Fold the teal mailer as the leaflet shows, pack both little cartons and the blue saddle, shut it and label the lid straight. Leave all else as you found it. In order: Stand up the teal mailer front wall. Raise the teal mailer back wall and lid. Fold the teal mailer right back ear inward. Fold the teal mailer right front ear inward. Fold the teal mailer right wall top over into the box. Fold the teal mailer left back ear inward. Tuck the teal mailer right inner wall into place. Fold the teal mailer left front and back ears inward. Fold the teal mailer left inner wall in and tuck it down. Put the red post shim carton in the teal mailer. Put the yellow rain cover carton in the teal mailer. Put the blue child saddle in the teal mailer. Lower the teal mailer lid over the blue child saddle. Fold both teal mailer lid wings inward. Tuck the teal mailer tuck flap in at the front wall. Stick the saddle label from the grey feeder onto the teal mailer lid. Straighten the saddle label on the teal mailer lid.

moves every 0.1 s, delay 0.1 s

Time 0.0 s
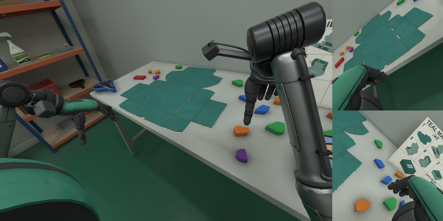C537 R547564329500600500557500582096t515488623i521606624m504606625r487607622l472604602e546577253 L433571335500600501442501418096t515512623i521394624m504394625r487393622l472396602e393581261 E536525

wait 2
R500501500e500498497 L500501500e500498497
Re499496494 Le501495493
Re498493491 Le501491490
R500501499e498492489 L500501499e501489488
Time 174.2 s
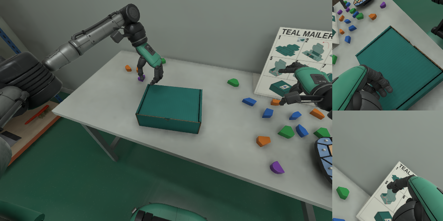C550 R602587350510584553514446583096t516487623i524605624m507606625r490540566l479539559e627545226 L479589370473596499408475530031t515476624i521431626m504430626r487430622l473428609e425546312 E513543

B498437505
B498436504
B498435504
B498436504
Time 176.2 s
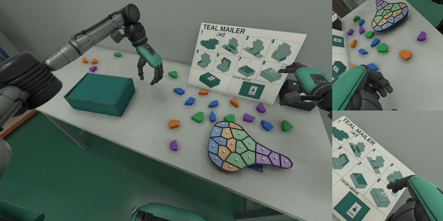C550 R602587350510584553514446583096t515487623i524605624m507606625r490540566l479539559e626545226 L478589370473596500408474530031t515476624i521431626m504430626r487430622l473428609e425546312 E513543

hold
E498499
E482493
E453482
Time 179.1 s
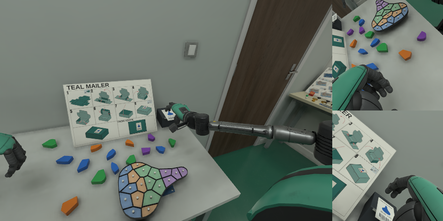C532 R513601396476583551465444575075t515502625i523593625m506591625r490540566l479539559e601549308 L389594313481596481413474457031t515476624i521431626m504430626r487430622l473428609e391551234 E468526

R518507510501504500500t500505500i500493501m500495500
R518506510500504501500i500494500m500496500
R518506509500504501500t500504500i500495500
R511504505t500503500m500498500
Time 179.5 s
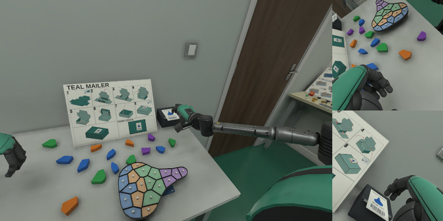C532 R521604400478582553469443576063t515507625i523585625m506585626r490540566l478539559e602548307 L389594313481596481413474457031t515476624i521431626m504430626r487430622l473428609e391551234 E468526

R504501502t500503500
Rt500507500i500496500m500495499r500500499l501500499
Rt500501500i501500500m500499500r499500500l501500500
Ri500501500m500501500r499500500
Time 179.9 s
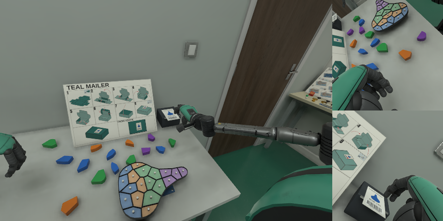C532 R523605401479582553471443576054t515512625i523581625m506581625r490540566l479539559e603548307 L389594313481596481413474457031t515476624i521431626m504430626r487430622l473428609e391551234 E468526

Rr500500501l500500501
R500503501503500501500t500502500i500498500m500498500r501500500
R500508504507500502500t500507500i500496500m500495500r500500498l500500499
R500513505510500504500t500504500i500496500r500500499l501500500
R500514506511500504500t500503500m500498500l501500500
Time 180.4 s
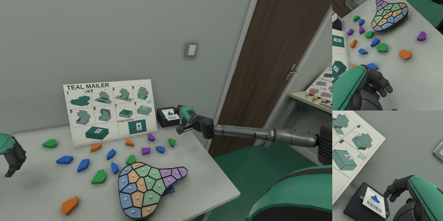C531 R523606402478579557471439574052t515513625i524581625m506580625r490540566l479539559e602550307 L389594313481596481413474457031t515476624i521431626m504430626r487430622l473428609e391551234 E468526

R500515506511500504500t500507499i500496500m500496499r500500499l500500499
R500515506512500505500t500499500i500499500m500499500r500500501l499500500
R500514506511500505500t500504500i500497500m500497500r500501500e489517505
R499512508511500504500t500501500r500500501l500500501e487516506
